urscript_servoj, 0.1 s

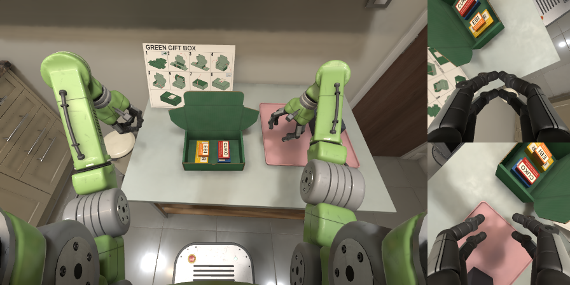R joints 15 1 84 20 71 -140 0, 539 -253 172, -2 29 -96, 73 66 19, 48, tips 18 -32 146, 18 32 147, -18 32 147, -18 -32 146. L joints 17 -21 96 49 79 -154 18, 501 267 257, 21 -16 -97, -77 58 -26, 0, tips 19 6 146, 18 -8 146, -18 -7 146, -18 6 146. Torso joints 735. Base. Head 0 57. Camera 103 -1 768, 54 0 -84, 0 -100 0
servoj([0.2677, 0.0115, 1.4667, 0.3431, 1.2306, -2.4413, -0.0053]) # right
rq_move(158) # right
set_thumb([0.018, -0.032, 0.146]) # right
set_index([0.018, 0.032, 0.147]) # right
set_middle([-0.018, 0.032, 0.147]) # right
set_ring([-0.018, -0.032, 0.146]) # right
servoj([0.2944, -0.3674, 1.6836, 0.8603, 1.3790, -2.6881, 0.3179]) # left
rq_move(255) # left
set_thumb([0.019, 0.006, 0.146]) # left
set_index([0.018, -0.008, 0.146]) # left
set_middle([-0.018, -0.007, 0.146]) # left
set_ring([-0.018, 0.006, 0.146]) # left
set_torso([0.735])
set_base([0.000, 0.000, 0.0000])
set_head([0.0017, 1.0001])

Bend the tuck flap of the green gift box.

servoj([0.2780, 0.0411, 1.4541, 0.3144, 1.2484, -2.4292, 0.0223]) # right
rq_move(175) # right
set_thumb([0.019, -0.028, 0.146]) # right
set_index([0.018, 0.027, 0.147]) # right
set_middle([-0.018, 0.027, 0.147]) # right
set_ring([-0.018, -0.029, 0.146]) # right
servoj([0.1622, -0.3024, 1.6868, 0.8680, 1.3319, -2.6893, 0.5904]) # left
set_thumb([0.019, 0.003, 0.145]) # left
set_index([0.018, -0.004, 0.145]) # left
set_middle([-0.018, -0.004, 0.144]) # left
set_ring([-0.018, 0.003, 0.144]) # left
set_base([0.000, 0.000, 0.0004])
